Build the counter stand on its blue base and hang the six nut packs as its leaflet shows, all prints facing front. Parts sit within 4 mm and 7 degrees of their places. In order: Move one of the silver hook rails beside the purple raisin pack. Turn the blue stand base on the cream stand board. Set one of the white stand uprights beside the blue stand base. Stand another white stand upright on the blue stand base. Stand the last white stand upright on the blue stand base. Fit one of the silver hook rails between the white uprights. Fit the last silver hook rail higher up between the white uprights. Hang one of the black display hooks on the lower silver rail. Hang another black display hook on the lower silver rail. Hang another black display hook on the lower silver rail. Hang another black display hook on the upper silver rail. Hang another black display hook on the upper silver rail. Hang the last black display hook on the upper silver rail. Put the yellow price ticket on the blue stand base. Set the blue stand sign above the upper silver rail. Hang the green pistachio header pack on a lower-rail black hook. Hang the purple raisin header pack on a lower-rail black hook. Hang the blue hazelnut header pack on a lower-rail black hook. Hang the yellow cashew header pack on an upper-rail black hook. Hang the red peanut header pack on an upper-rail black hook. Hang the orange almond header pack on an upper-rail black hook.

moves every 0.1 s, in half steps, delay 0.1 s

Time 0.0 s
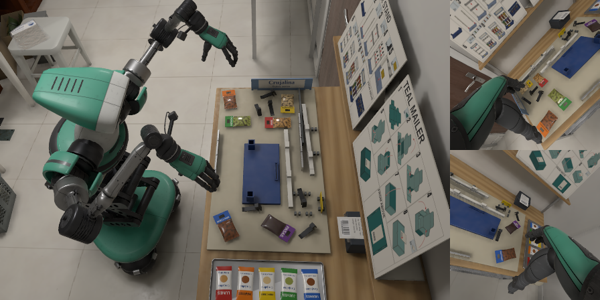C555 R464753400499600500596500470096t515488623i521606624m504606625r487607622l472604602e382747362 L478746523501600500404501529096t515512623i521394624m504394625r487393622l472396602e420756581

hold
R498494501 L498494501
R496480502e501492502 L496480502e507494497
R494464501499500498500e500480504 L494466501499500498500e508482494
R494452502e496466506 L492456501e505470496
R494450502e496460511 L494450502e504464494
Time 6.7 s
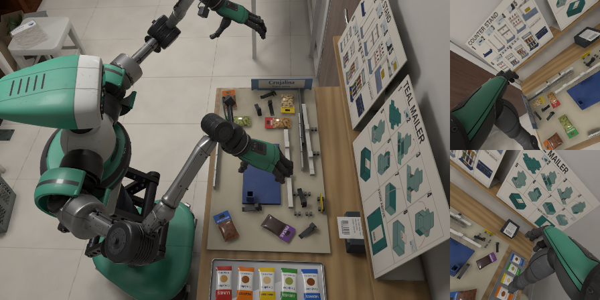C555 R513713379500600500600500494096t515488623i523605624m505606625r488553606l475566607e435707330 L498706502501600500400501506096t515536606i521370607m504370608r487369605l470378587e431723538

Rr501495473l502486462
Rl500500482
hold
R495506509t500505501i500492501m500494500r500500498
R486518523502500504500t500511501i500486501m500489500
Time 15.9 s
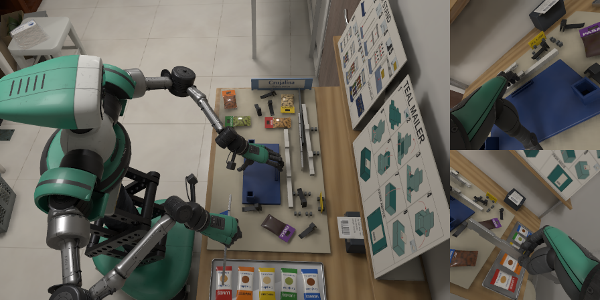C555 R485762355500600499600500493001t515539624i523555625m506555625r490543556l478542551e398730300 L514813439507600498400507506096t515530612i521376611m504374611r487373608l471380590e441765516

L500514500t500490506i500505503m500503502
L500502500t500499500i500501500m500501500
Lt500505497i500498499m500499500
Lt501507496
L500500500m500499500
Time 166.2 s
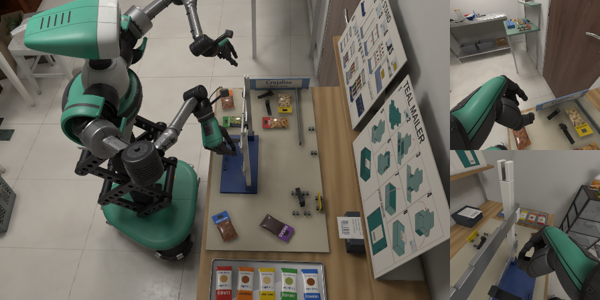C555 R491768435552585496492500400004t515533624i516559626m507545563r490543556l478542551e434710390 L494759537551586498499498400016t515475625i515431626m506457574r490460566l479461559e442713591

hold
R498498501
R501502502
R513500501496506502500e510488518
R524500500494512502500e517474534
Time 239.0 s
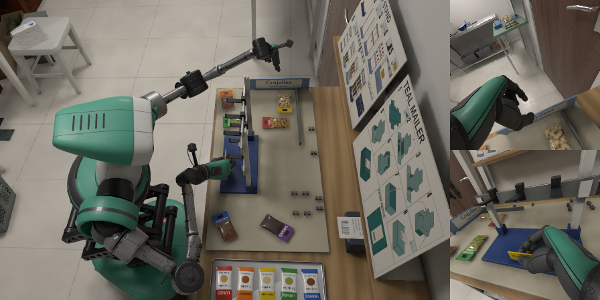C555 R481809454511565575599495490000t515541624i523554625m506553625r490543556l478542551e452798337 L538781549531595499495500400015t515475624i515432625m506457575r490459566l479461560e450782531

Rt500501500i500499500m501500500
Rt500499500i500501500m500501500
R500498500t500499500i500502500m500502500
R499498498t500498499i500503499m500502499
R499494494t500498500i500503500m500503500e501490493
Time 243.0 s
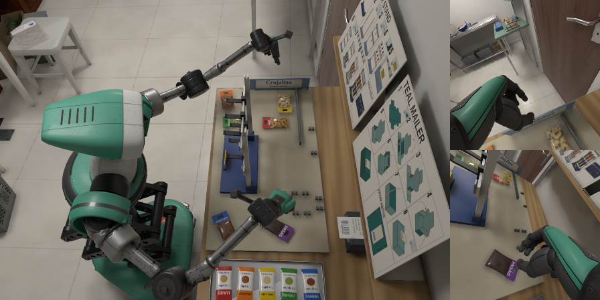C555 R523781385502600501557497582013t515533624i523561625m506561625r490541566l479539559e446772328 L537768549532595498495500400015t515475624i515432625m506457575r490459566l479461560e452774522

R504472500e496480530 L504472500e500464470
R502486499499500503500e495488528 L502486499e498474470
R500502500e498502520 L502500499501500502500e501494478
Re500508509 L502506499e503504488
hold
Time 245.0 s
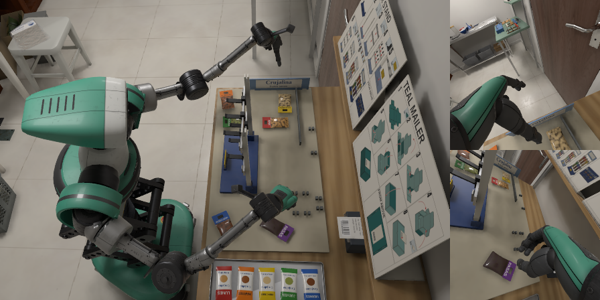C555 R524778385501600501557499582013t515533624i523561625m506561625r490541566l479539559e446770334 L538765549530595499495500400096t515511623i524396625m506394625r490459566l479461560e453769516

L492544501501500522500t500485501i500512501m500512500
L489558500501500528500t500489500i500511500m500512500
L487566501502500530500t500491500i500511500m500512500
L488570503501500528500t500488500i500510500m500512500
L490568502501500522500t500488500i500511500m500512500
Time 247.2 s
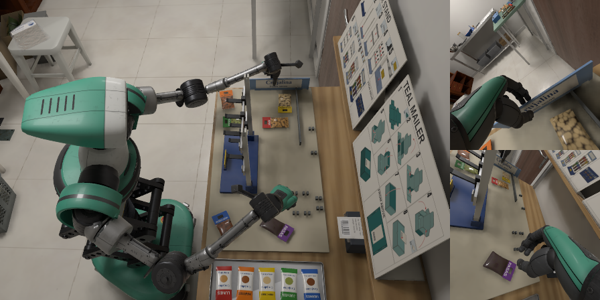C555 R524778385501600501557499582013t515533624i523561625m506561625r490541566l479539559e446770334 L535803549500600499495499400018t515470625i524437625m506437625r490459566l479461560e452777512

Lt500494500m500505500
Lt500494500i500505500m500505500
Lt500494500i500505500m500505500
Lt500494500i500505500m500505500
L500498500t500494500i500506500m500505500
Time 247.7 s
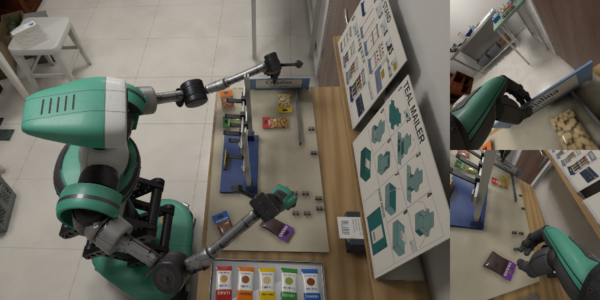C555 R524778385501600501557499582013t515533624i523561625m506561625r490541566l479539559e446770334 L535803550500600499495500400002t515461625i524445626m506445626r490459566l479461560e452777512

L500476500t500495498i500502499m500502499
L500448500t501488496i499504498m500504497r500500498l500500498
L494440501t502482492i498507496m499507495r500500497l501500497
L487448501499504498500t502481492i498508496
L470448506498510494500i497509496m499509496r500500497l501499497
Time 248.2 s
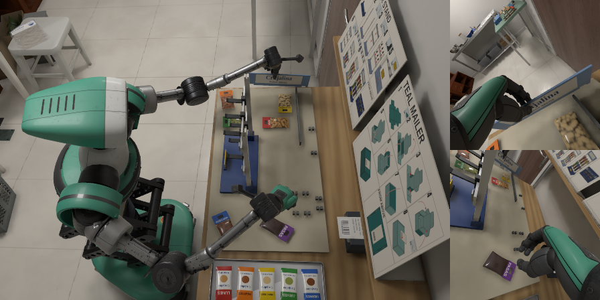C555 R524778385501600501557499582013t515533624i523561625m506561625r490541566l479539559e446770334 L534793550500600499495499400000t515459625i524445625m506445625r490460564l479461558e452774513

L451440513497518493500r500500497e462526549
L437436516496522491500i498509497l500500498
L431434517495524489500r500500497l500500498
L427430518495526489500
L426430519495526489500r500499497l500499498e449502553
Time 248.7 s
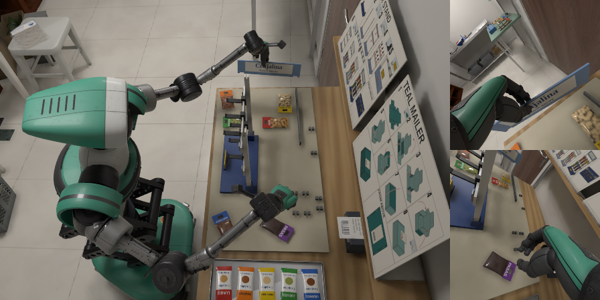C555 R524778385501600501557499582013t515533624i523561625m506561625r490541566l479539559e446770334 L520776553509599496476498403000t515459624i524445625m506446625r490460560l479460554e441780526

L428426514494528487500e432476575
L430420504495530489500e426460580
L439414485496534491500r500499498l500499498e438452564
L453410468498536490500e455448546
L470410450498534490500e474442531
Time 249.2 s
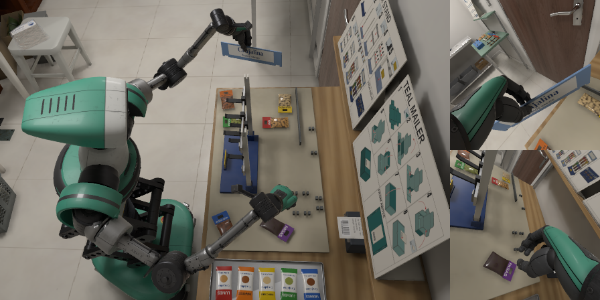C555 R524778385501600501557499582013t515533624i523561625m506561625r490541566l479539559e446770334 L503755553518598489450499413000t515459624i524445625m506446625r490458557l478459552e425771543

L485414435499532492500r499499499e493440518
L500420426502530495500e509438507
L511426419503528497500e524440494
L522432414503526497500e531440486
L527438412503524497500e537444480
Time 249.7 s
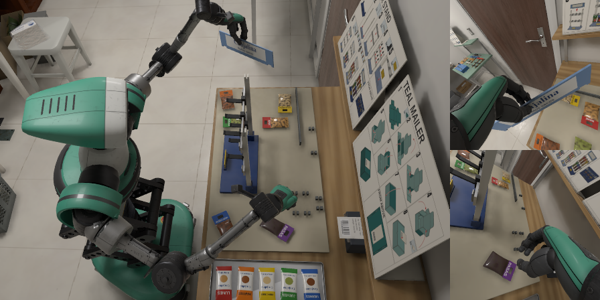C555 R524778385501600501557499582013t515533624i523561625m506561625r490541566l479539559e446770334 L502732531519597487426505433000t515459624i524445625m506446625r490458556l478458551e428754544

L528442409503522497500e544448470
L529442407503522497500e547450462
L527444406505522496500e543452459
L522448405507524497500e540450456
L517448403507526497500e527444462
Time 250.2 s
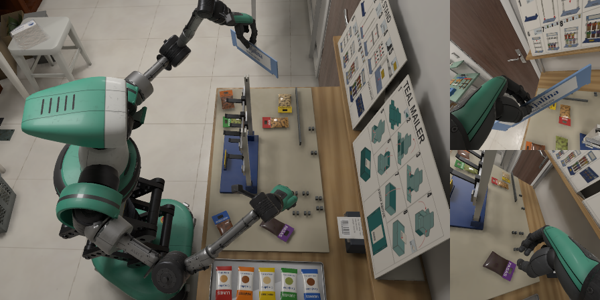C555 R524778385501600501557499582013t515533624i523561625m506561625r490541566l479539559e445770334 L509717506518598488414510450000t515459624i524445625m506446625r490458556l478458551e440740534

Re502500499 L512450401507528495500e514440468
L504456398508528494500e505442472
L495462398510530493500e506446469
L482468399510532493500e499454477
L470478402513534494500e501466478
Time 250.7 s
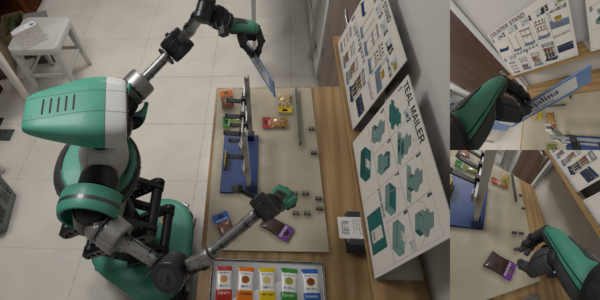C555 R524778385501600501557499582013t515533624i523561625m506561625r490541566l479539559e445770333 L510707481520598492405517474000t515459624i524445625m506446625r490457556l478458551e442725525

L463488405513534494500e507480477
L462498407512534493500
L471514428508526494500
L481526452506518498500
L490522476502510499500
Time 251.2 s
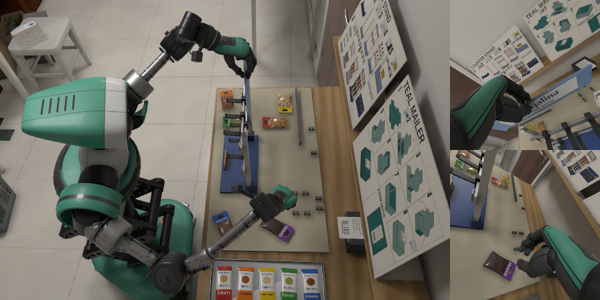C555 R524778385501600501557499582013t515533624i523561625m506561625r490541566l479539559e446770333 L501707457524597498403524505000t515459624i524445625m506446625r490457556l478458551e445723520

L495508493
L498500501500500500500t502483493i497510496m499508496r500499500
hold
hold
L496498502495502498500
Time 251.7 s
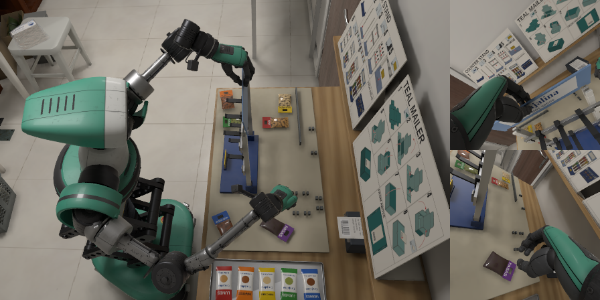C555 R524778385501600501557499582013t515533624i523561625m506561625r490541566l479539559e445770333 L500709456524597498403524507000t515459624i523445625m506446625r490457556l478458551e445724521

L491498504491504493500
L490500507490504491500
L490500507490504491500
L493500503493504494500
hold
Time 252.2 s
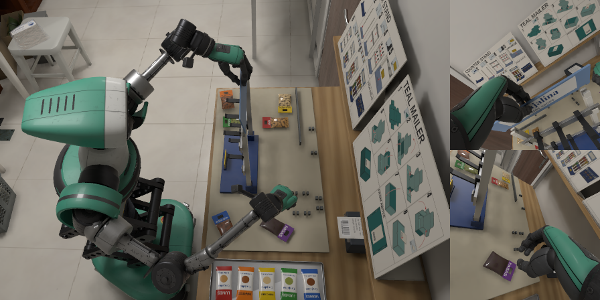C555 R524778385501600501557499582013t515533624i523561625m506561625r490541566l479539559e445770333 L499709457530595489405531508000t515459624i523445625m505446625r490457556l478458551e443728526

hold
L502502499498502501500
L502506499
L502510499
L500510500
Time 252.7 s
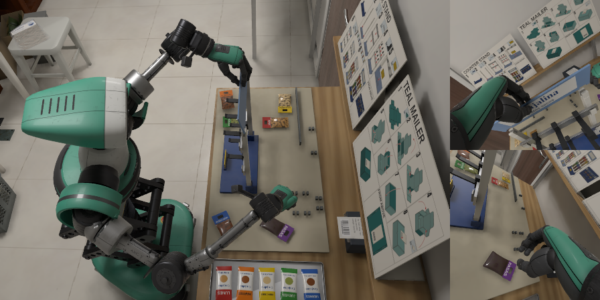C555 R524778385501600501557499582013t515533624i523561625m506561625r490541566l479539559e445770333 L499710457529595488405530509000t515459624i523445625m505446625r490457556l478458551e443729526

L500510500
L498508501
hold
L496502500
L496502500
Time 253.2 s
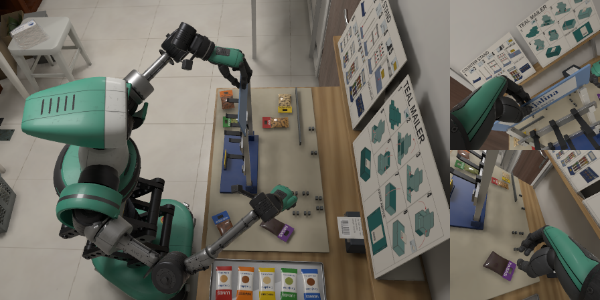C555 R524778385501600501557499582013t515533624i523561625m506561625r490541566l479539559e445770333 L499712457529595488405530509000t515459624i523445625m505446625r490457556l478458551e443730527

hold
L496500500
L496500500498502501500
L504500500500502509500
L513502501502500519500
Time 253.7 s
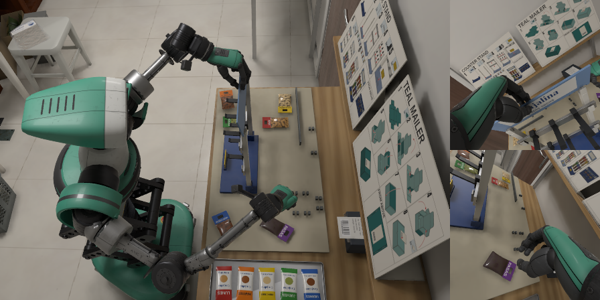C555 R524778385501600501557499582013t515533624i523561625m506561625r490541566l479539559e446770333 L498713457528595487405529509000t515459624i523445625m505446625r490457556l478458551e443730527

L515506500501500523500
L516510502502500521500
L512510503503500516500t501483494
L507510506500500511500
L503510503
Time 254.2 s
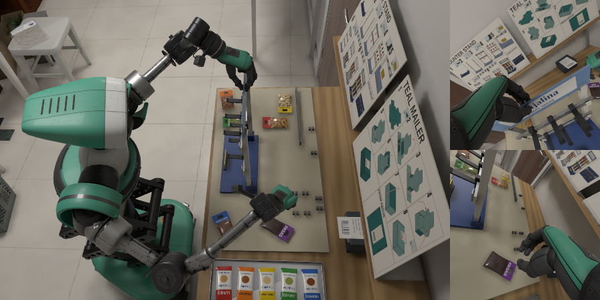C555 R524778385501600501557499582013t515533624i523561625m506561625r490541566l479539559e446770333 L502716457510599489401511510000t514460624i523445625m505446625r490457556l478458551e446729523

L501512502e495504509
L500512500e495504509
L498512501e498504505
Le499502503
hold
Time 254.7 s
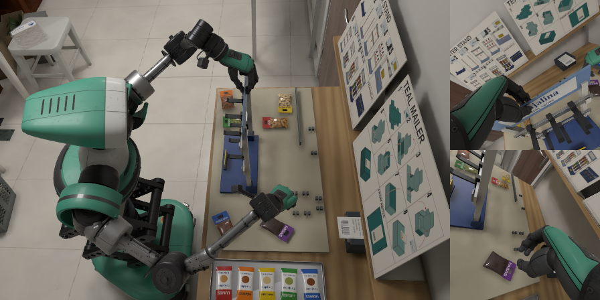C555 R524778385501600501557499582013t515533624i523561625m506561625r490541566l479539559e445770333 L502718458510599489401511510000t514459625i523445625m505446625r490457556l478458551e445730524

L500504500
hold
Lt501487495i499508497m500506497
L500502500t500496499i500503499m500502499
L502500499t500501500i500499500m500499500
L502498499t500501500i499498500m500499500
Lt500502500i499498500m500498500
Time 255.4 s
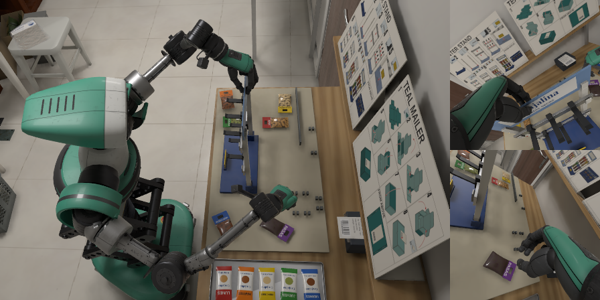C555 R524778385501600501557499582013t515533624i523561625m506561625r490541566l479539559e446770333 L502718458509599489401511510003t514462625i523444626m506444625r490457556l478458551e445730524

L500496500t500502500i500498500m500498500
L500492500t500507500i500495500m500494500r500501501l500501501
L497476499i501496500m500495500r500500503
L497458499t501504500r500501504l501502505
L498448501r500501503l501501504
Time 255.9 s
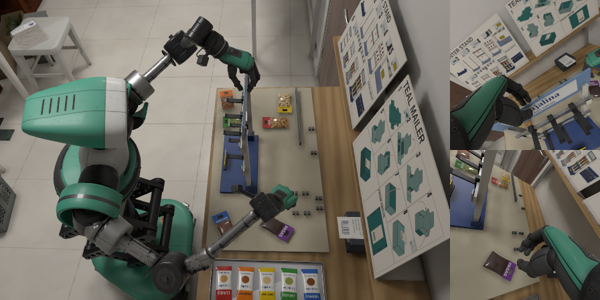C555 R524778385501600501557499582013t515533624i523561625m506561625r490541566l479539559e446770333 L502713457509599489401511510014t514468625i523439626m506439625r490457559l478460553e446727522

L498444501m501500500r500502506l501502504
L498444501l500500504
L497448499r500501504l500500504
L497468499r500500502l500500502
Ll501500501
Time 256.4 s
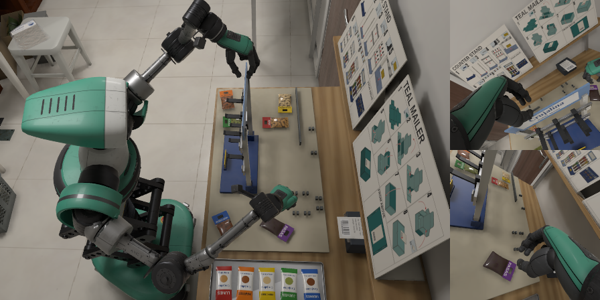C555 R524778385501600501557499582013t515533624i523561625m506561625r490541566l479539559e446770333 L501700457509599489401510510014t515468625i524439626m507438625r490459565l478461559e446719515

Lr500500501
hold
B499500500
B491500500
B477500500
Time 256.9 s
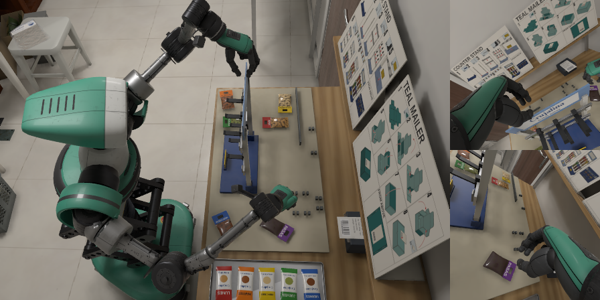C555 R523779385500600501557499582013t515533624i523561625m506561625r490541566l479539559e444770333 L501701457509599489401510510014t515468625i524439626m507438625r490460566l479461559e445719515

B466501500
B466501500
B477501500
L509504500
hold
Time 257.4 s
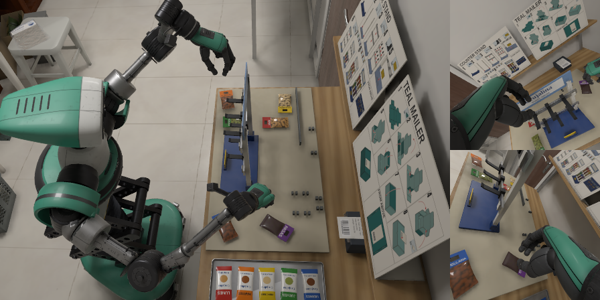C555 R507777386502600501557498582013t515533624i523561625m506561625r490541566l479539559e431770334 L484699459511599489401512510014t515468625i524439626m507439625r490460566l479461559e431719517

hold
hold
hold
hold
hold
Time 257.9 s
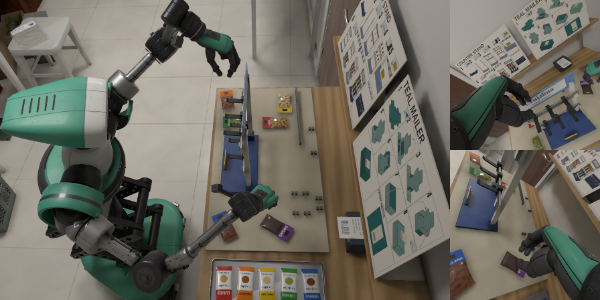C555 R509778386501600501557498582013t515533624i523561625m506561625r490541566l479539559e431770334 L486700459510599489401511510014t515468625i524439626m507439625r490460566l479461559e432719516

hold
hold
hold
L489510514501510497500t500504500i500495500m500496501
L483528531500522496500t500510500i500490500m500490501
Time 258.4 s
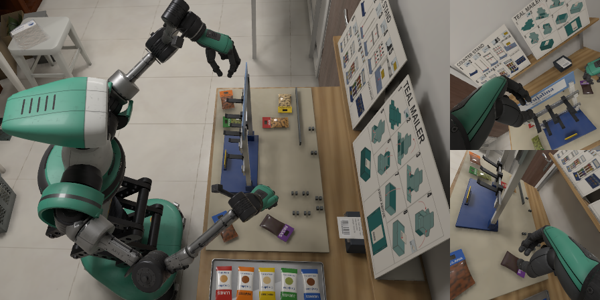C555 R510778386501600501557498582013t515533624i523561625m506561625r490541566l479539559e431770334 L486702460510599489402512515019t515470625i524436626m507436626r490460566l479461559e432721518

L482542545498532494500t500515500i500485500m500485500
L480548550498536496500t500517500i500483500m500483500
L477556552499536498500t500518500i500483500m500483500
L477562552498538501500m500488500
L477570553499538503500t500507499
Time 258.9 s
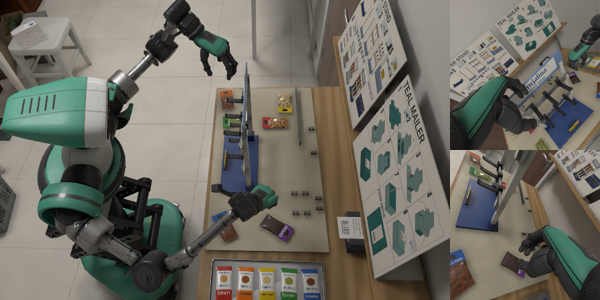C555 R510778386501600501557499582013t515533624i523561625m506561625r490541566l479539559e431770334 L481717474508598484413515547065t515493625i524413626m507413626r490460566l479461559e424737535

L478578555501538506500
L479586553500536511500
L483590551500534515500e447538538
L487594549502534514500
L492596547503536512500
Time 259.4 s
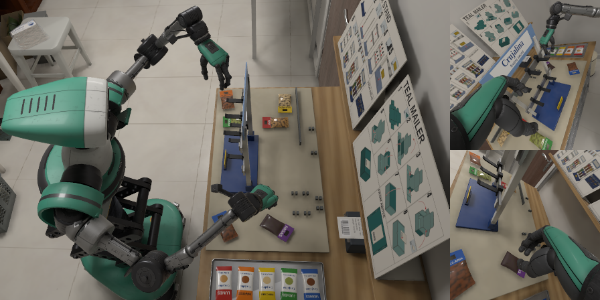C555 R510778386501600501557499582013t515533624i523561625m506561625r490541566l479539559e431770334 L476742488493599485432506573067t515494624i524413626m507412626r490460566l479461559e410750547

L499598544503536507500
L507598541503536503500
L515596535506538498500
L522592530505538496500
L527588527504538494500
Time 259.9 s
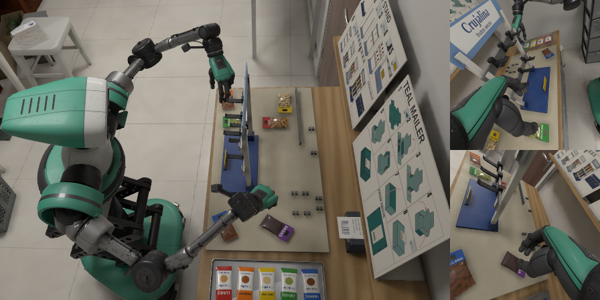C555 R510778386501600501557499582013t515533624i523561625m506561625r490541566l479539559e431770334 L479769498489599492462503592067t515494624i524413626m507412626r490460566l479461559e406757549

R500500500 L530586524504536489500
L533586521503536488500e521516489
L533586521503536488500e522520486
L530586520503532488500e523526483
L527584517502528490500e521528482
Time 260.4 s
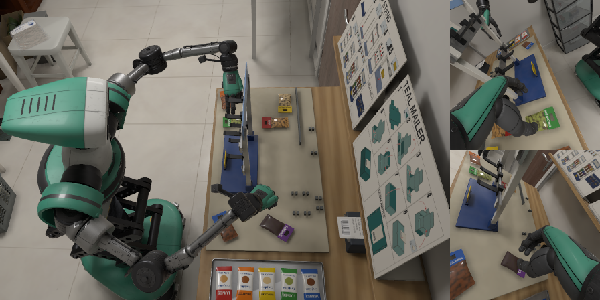C555 R510778386501600501557499582013t515533624i523561625m506561625r490541566l479539559e431770334 L489793504497600497493503600067t515494624i524413626m507412626r490460566l479461559e412763545

L518574512501520493500e514520487
L511560506502512495500
L506532504
L501510502
hold
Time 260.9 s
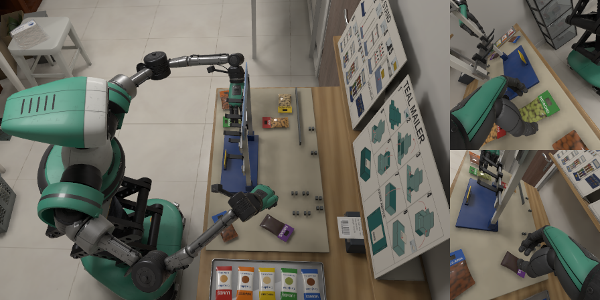C555 R510778386501600501557499582013t515533624i523561625m506561625r490541566l479539559e431770334 L491803506500600498501503600067t515494624i524413626m507412626r490460566l479461559e414767543

hold
hold
L504524498496500502500
L508548499494502502500
L506554498
L502544499
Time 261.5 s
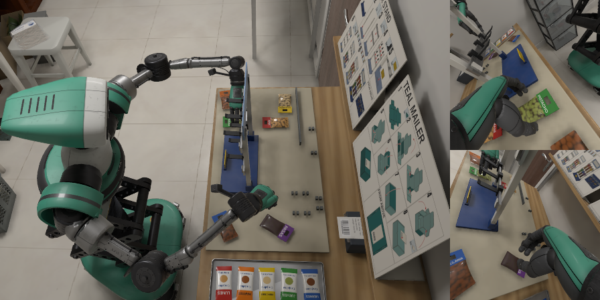C555 R510778386501600501557499582013t515533624i523561625m506561625r490541566l479539559e431770334 L492811505499600495502505600067t515494624i524413626m507412626r490460566l479461559e415770542

L498524501
L498506501
hold
hold
Lt501495501i500502500m500503500
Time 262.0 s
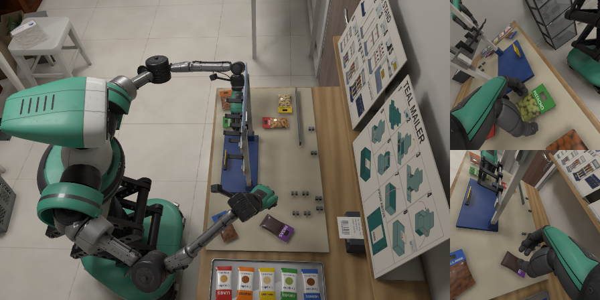C555 R510778386501600501557499582013t515533624i523561625m506561625r490541566l479539559e431770334 L492814505499600496502504600067t515495624i524413626m507412626r490460566l479461559e415770542

Lt500493501i500504500m500505500
Li500504500m500505500
Lt500495500i500504500m500505500
Li500504500m500505500
Li500505500m500506500
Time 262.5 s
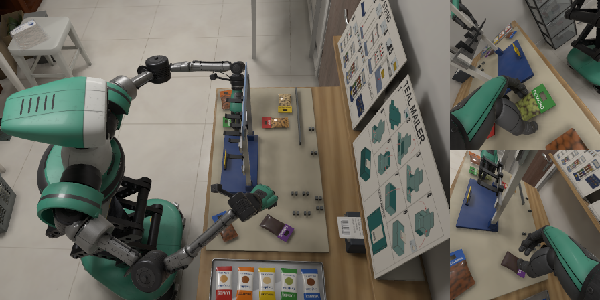C555 R510778386501600501557499582013t515533624i523561625m506561625r490541566l479539559e431770335 L492814506499600496502504600060t514493624i524418626m507419626r490460566l479461559e415770542

Li500505500m500506500
Lt501495500i500505500m500506500
Li500505500m500506500
Lt501499500i500505500m500501500
L499504498i500501500m500502499
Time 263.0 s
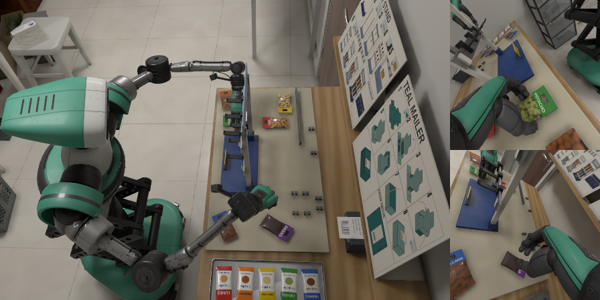C555 R510778386501600501557499582013t515533624i523561625m506561625r490541566l479539559e431770334 L492814505499600496502504600054t515494624i524425626m507425626r490460566l479461559e415770542

Lt500493500i500502499m500503498
Lt501488500i500503499m500505498r500500497l500500498
Lt501484500i500505499m499506499
L500498500t501485499r500500497l501500497
L499470498r500500497l501499497
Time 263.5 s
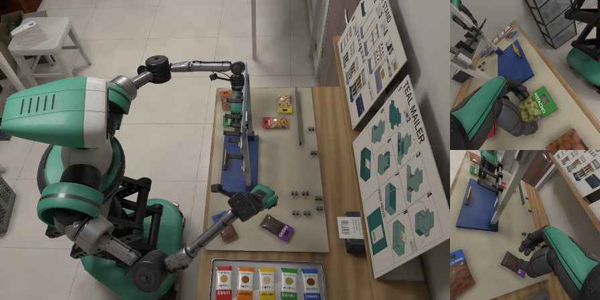C555 R510778386501600501557499582013t515533624i523561625m506561625r490541566l479539559e431770334 L492813505499600496502504600052t515492624i524426625m506426626r490460563l479461557e415770542

L499438498t501486499
L499436503489494500500i499506499m500507498r500500497l500500498
L497454503477486503500r500500497l500500498
L498470505472482506500
L499478507470480506500r500499497l500499498
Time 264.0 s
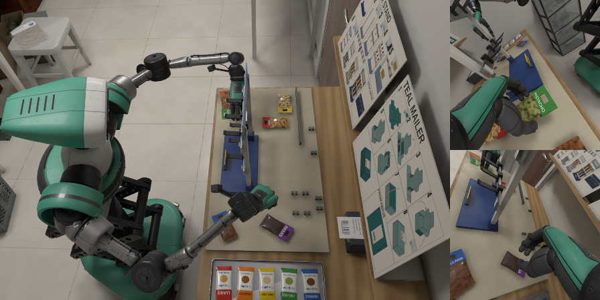C555 R510778386501600501557499582013t515533624i523561625m506561625r490541566l479539559e431770334 L492801505498598482493518598052t515492624i524425625m506426626r490460559l479460553e413768543

L499480507469480505500
L498482505469480505500e476498515
L497484503467480505500t500487499r500499499l500499499
L498484505468480507500
L498484505470480506500
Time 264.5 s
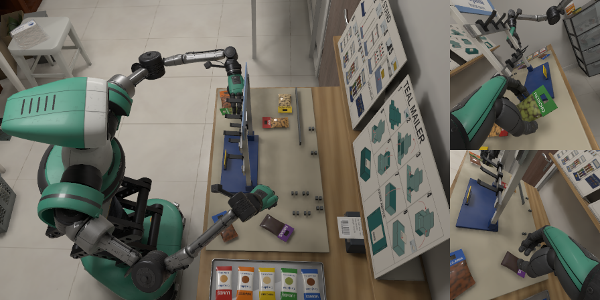C555 R510778386501600501557499582013t515533624i523561625m506561625r490541566l479539559e431770334 L491796506498588453474545586052t515492624i524425625m506426626r490458557l478459552e407769547

L496486506469480505500r499499499
L495486504469480505500
L496484502470480506500
L498484501470480506500e471508508
L497484499470480506500e470514506
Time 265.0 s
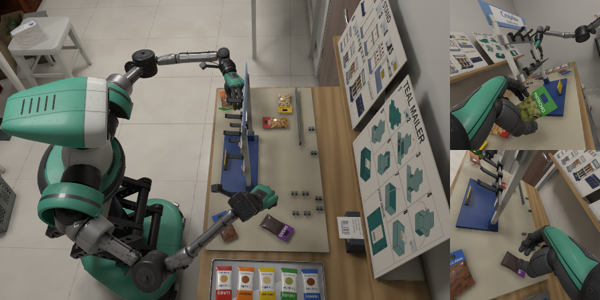C555 R510778386501600501557499582013t515533624i523561625m506561625r490541566l479539559e431770334 L491791506505571430456564563052t515492624i524425625m506426626r490458556l478458551e398769550

L497484497470480506500e467518505
L498482494470480506500e467522504
L499482492469480509500e466534497
L499480492469480509500e465542494
L499478492471480508500e463544490
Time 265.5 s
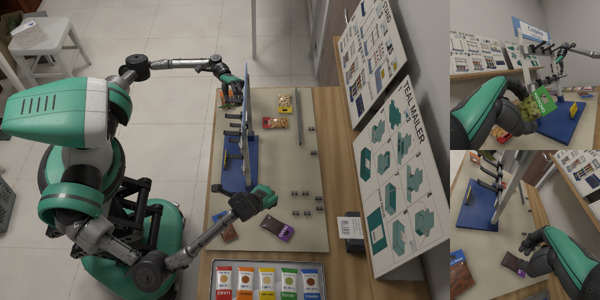C555 R510778386501600501557499582013t515533624i523561625m506561625r490541566l479539559e431770334 L491785504516550415442574533052t515492624i524425625m506426626r490458556l478458551e389777550

L500476489472480510500e463548485
L500472485472478510500e463552481
L499474483472478512500e464554477
L501470478472478512500e468552472
L502466475473478514500e473546473
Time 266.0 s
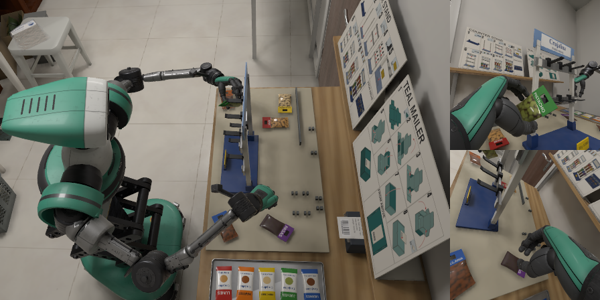C555 R510778386501600501557499582013t515533624i523561625m506561625r490541566l479539559e431770334 L492777500529529409430572500052t515492624i524425625m506426626r490458556l478458551e379790545

L502466471474478516500e474538474
L502468469474478516500e475532478
L499472468475476513500e474526481
L495480467477474512500e471520484
L491486469479472511500e469508489
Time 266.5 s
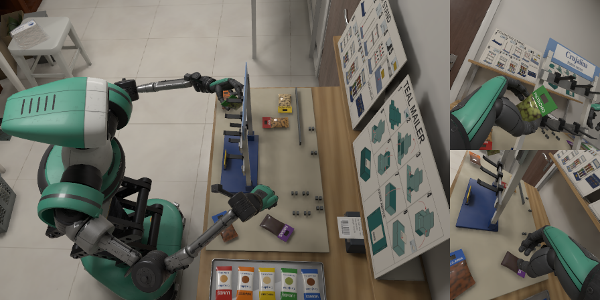C555 R510778386501600501557499582013t515533624i523561625m506561625r490541566l479539559e431770334 L492769492547512412425558468052t515492624i524425625m506426626r490458556l478458551e372798539

L487494471478472510500t499487499e470494500
L485502471480472509500e475488507
L486510473481470511500e483492505
L483512475482468508500
L480518474483468507500
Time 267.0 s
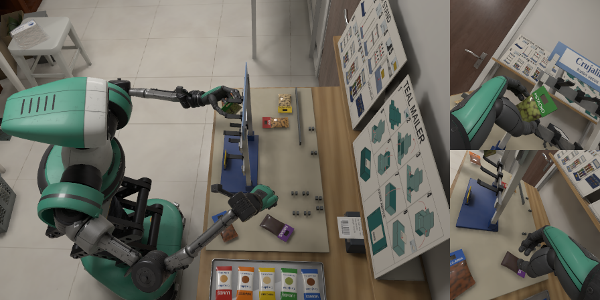C555 R510778386501600501557499582013t515533624i523561625m506561625r490541566l479539559e431770334 L489770485569502427433542438052t513492624i524426625m506426626r490458556l478458551e365797539

L478520475483468507500
L479524476483468507500
L479528476483466507500t502487500
L479530476483466507500
L479530476485468506500
